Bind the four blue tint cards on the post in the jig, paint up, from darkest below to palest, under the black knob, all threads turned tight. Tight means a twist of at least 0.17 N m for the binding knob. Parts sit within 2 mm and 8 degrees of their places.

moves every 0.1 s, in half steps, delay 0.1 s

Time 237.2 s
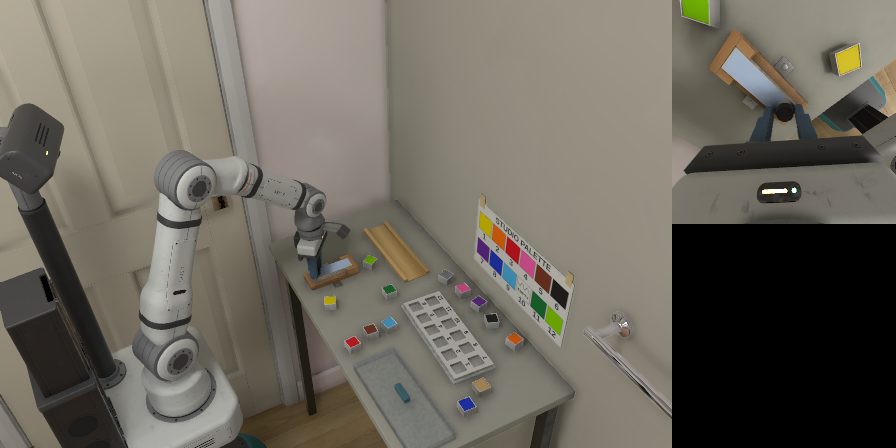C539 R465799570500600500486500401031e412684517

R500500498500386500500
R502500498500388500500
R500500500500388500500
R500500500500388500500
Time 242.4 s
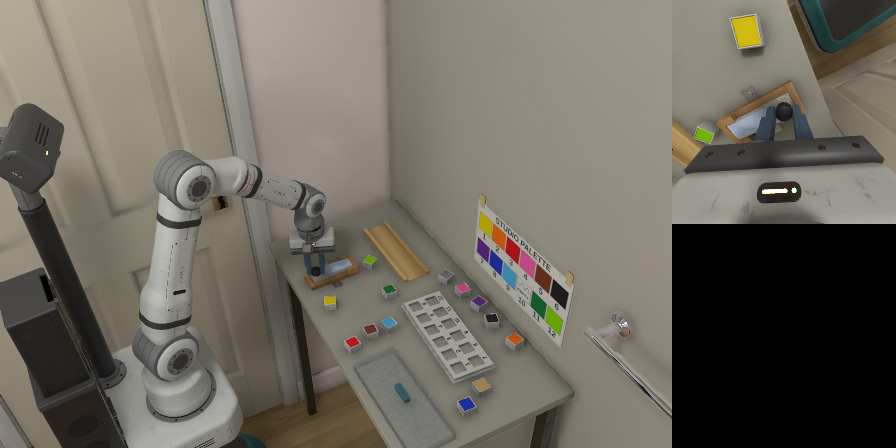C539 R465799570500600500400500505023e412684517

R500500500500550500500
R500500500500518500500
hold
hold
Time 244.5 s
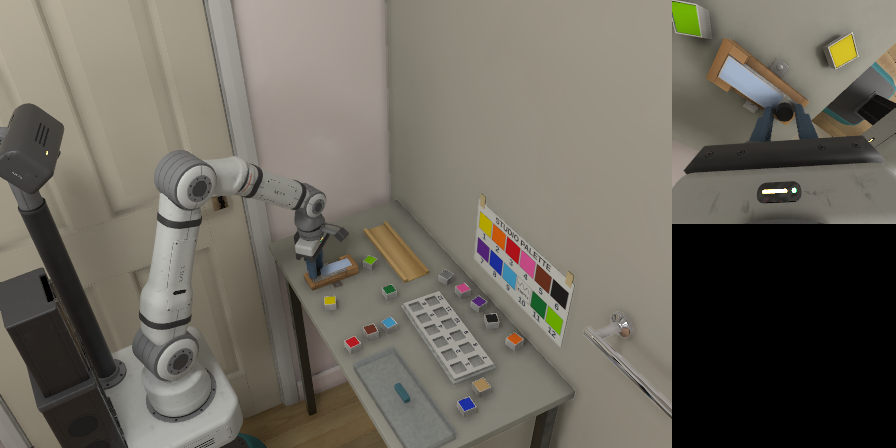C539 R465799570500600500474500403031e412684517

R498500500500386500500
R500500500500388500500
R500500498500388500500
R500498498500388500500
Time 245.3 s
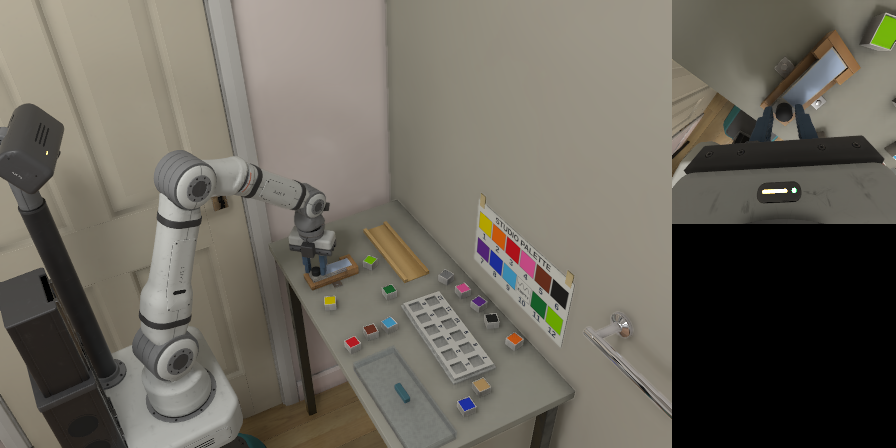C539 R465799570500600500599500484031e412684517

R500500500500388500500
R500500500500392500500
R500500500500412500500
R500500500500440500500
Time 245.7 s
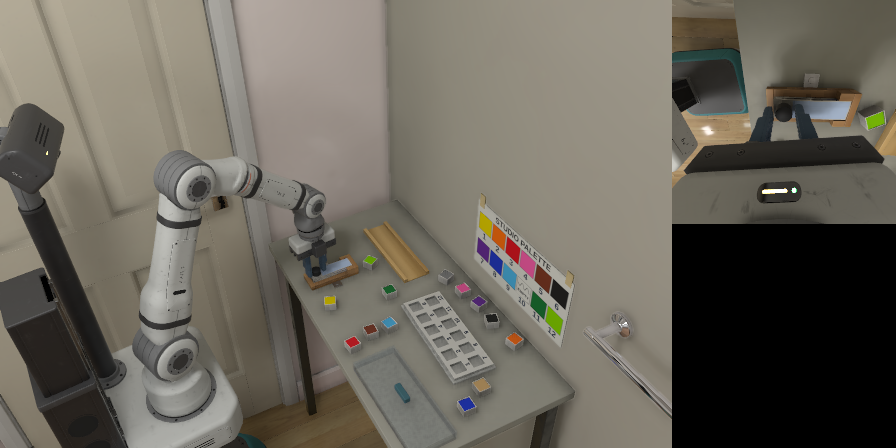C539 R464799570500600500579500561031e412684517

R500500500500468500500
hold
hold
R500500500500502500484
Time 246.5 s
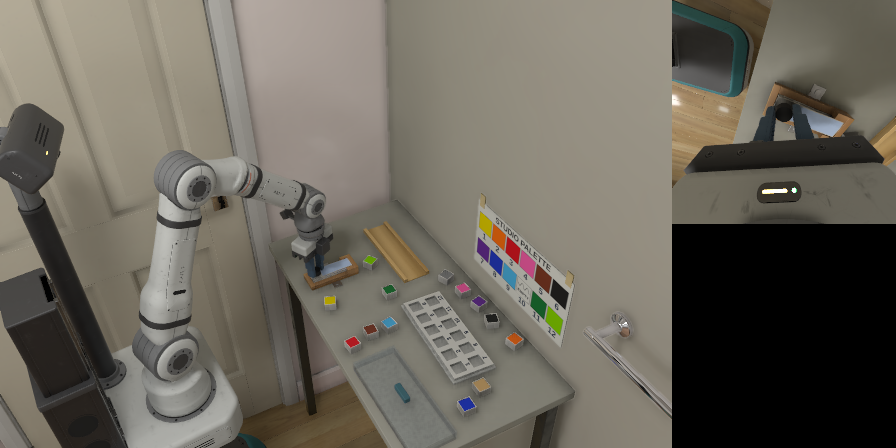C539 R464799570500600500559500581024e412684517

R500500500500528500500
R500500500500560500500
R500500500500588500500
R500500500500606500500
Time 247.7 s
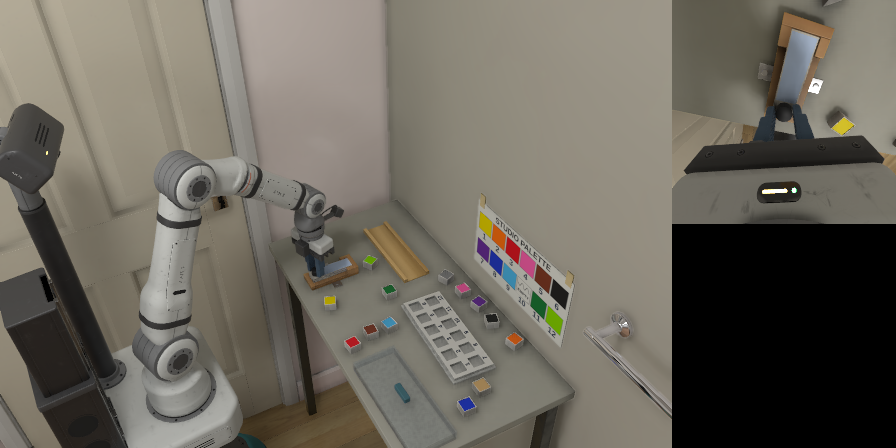C539 R465799570500600500563500422024e412684517

R498500500500600500500
R500500500500580500500
R500500500500548500500
hold
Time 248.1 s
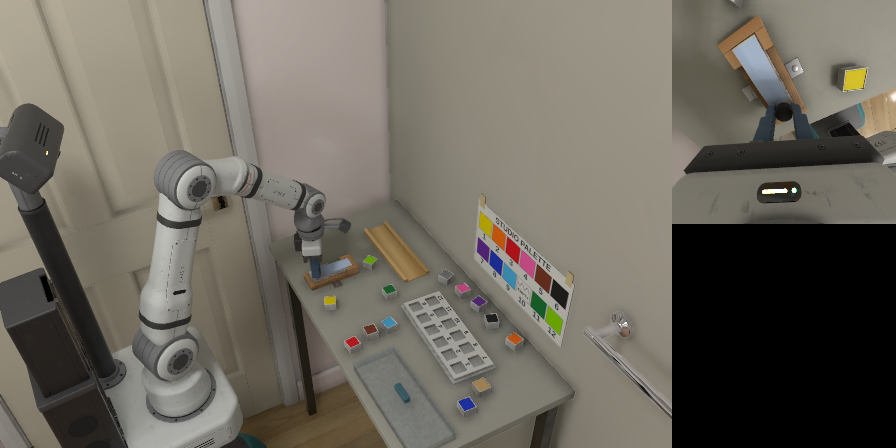C539 R464799570500600500497500400024e412684517

hold
hold
R500500500500502500512
hold
hold
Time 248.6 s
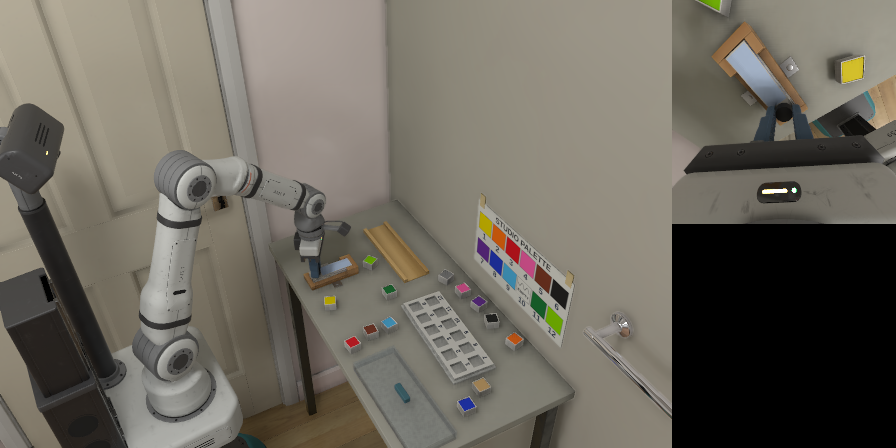C539 R465799570500600500490500401024e412684517

hold
hold
hold
R500494500
R500486500
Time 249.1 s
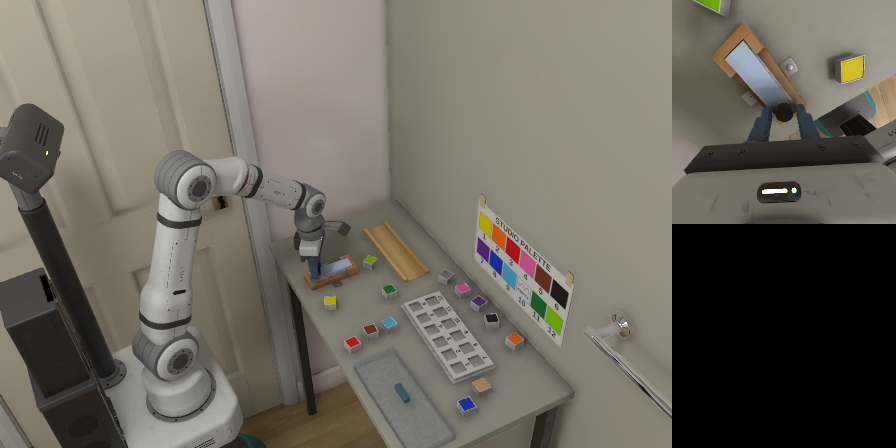C539 R465799570500600500489500401036e412684517

R500472500
R500454500
R498442500
R498440498
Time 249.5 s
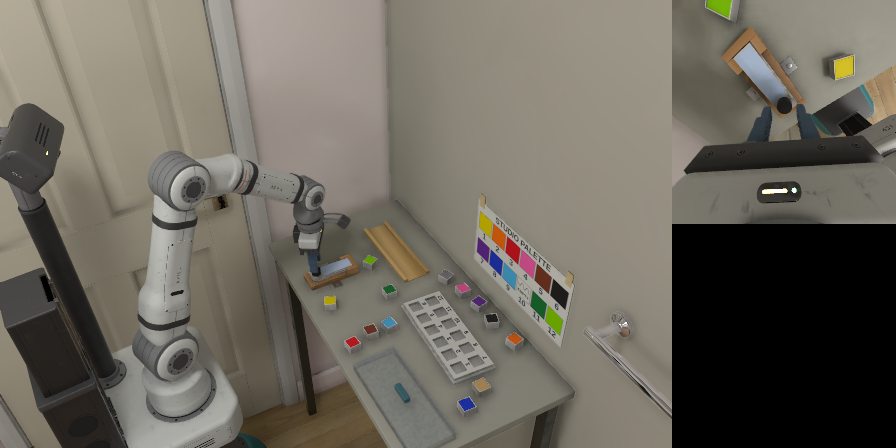C539 R465792570500600500489500401036e410683515

R500448500
R500464500
R500480500
hold
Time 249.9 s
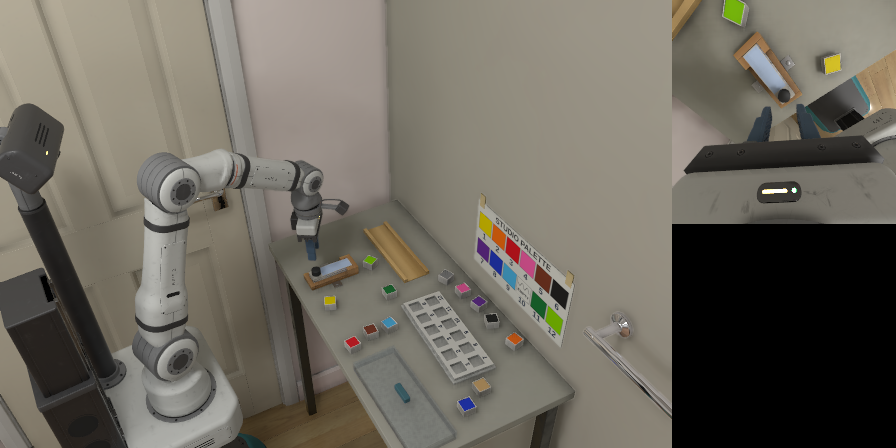C539 R464782570500600500489500401036e406681511

hold
hold
hold
hold
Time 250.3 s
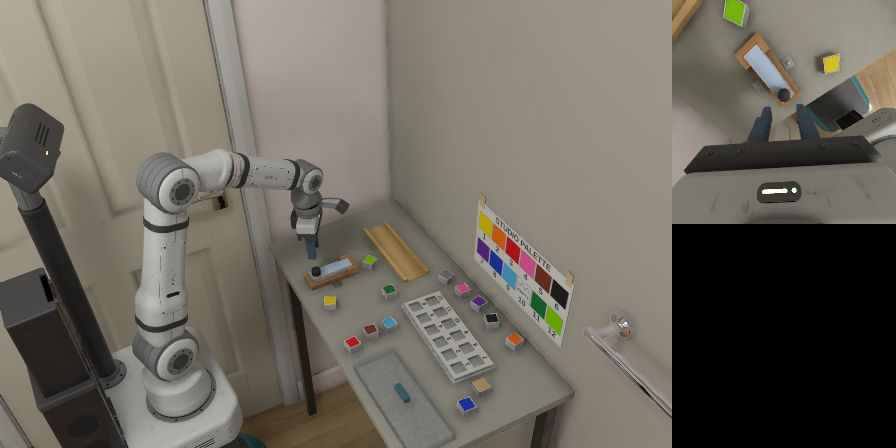C539 R465782570500600500489500401036e406681511

hold
hold
hold
hold
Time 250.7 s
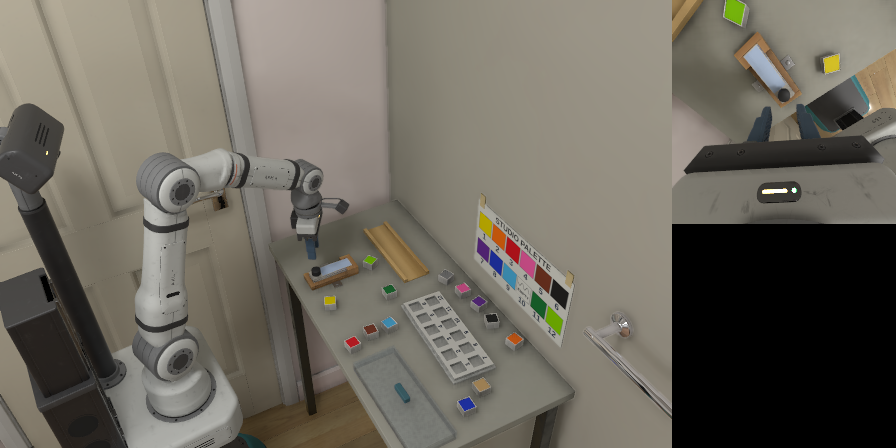C539 R465782570500600500489500401036e406681511

done
